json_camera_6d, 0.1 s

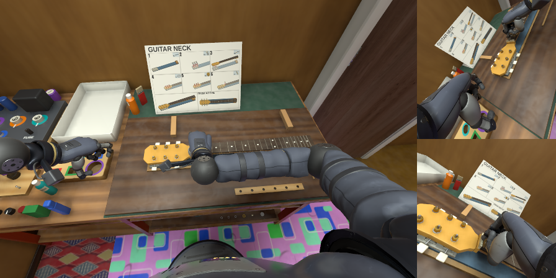R -57 31 668, -13 27 95, -6 -96 26, 0, tips 21 44 80, 17 49 125, 6 43 74, -10 40 66, -22 39 60. L -338 80 560, 0 59 81, -50 70 -51, 37, tips 15 -11 112, 15 -82 113, 6 -43 74, -10 -41 66, -21 -39 60. Base. Head -9 54. Camera 1494, 0 -59 -81
{"right": {"position": [-0.057, 0.031, 0.668], "rotation": [-0.989, 0.021, -0.145, -0.059, -0.964, 0.261], "gripper": 0.000, "thumb": [0.021, 0.044, 0.080], "index": [0.017, 0.049, 0.125], "middle": [0.006, 0.043, 0.074], "ring": [-0.010, 0.040, 0.066], "little": [-0.022, 0.039, 0.060]}, "left": {"position": [-0.338, 0.080, 0.560], "rotation": [0.864, 0.406, -0.298, -0.503, 0.700, -0.506], "gripper": 0.037, "thumb": [0.015, -0.011, 0.112], "index": [0.015, -0.082, 0.113], "middle": [0.006, -0.043, 0.074], "ring": [-0.010, -0.041, 0.066], "little": [-0.021, -0.039, 0.060]}, "base": [0.000, 0.000, 0.000], "head": [-0.157, 0.943]}

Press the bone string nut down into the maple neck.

{"right": {"position": [-0.056, 0.033, 0.671], "rotation": [-0.991, 0.025, -0.133, -0.063, -0.956, 0.288], "gripper": 0.000, "thumb": [0.022, 0.045, 0.080], "index": [0.018, 0.048, 0.125], "middle": [0.006, 0.043, 0.075], "ring": [-0.010, 0.040, 0.066], "little": [-0.022, 0.038, 0.060]}, "left": {"position": [-0.339, 0.078, 0.563], "rotation": [0.864, 0.405, -0.300, -0.503, 0.699, -0.508], "gripper": 0.036, "thumb": [0.015, -0.011, 0.112], "index": [0.015, -0.082, 0.113], "middle": [0.006, -0.043, 0.073], "ring": [-0.010, -0.041, 0.065], "little": [-0.021, -0.039, 0.060]}, "base": [0.000, 0.000, 0.000], "head": [-0.156, 0.943]}
